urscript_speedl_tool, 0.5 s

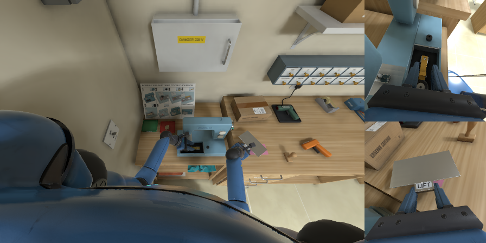R 413 822 314, 64 65 41, 54 0 -84, 44. L 67 859 343, 73 69 0, 0 0 -100, 32. Base. Head 15 57. Camera 1744, 0 84 54, 100 0 0

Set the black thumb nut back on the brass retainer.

speedl(in_tool([0.000, 0.000, 0.000, 0.00, 0.00, 0.00]), a=5) # right
rq_move(164) # right
speedl(in_tool([0.102, 0.023, 0.029, 0.01, -0.58, 0.00]), a=5) # left
rq_move(177) # left
set_base([0.000, 0.000, 0.000])
set_head([0.00, 0.00])
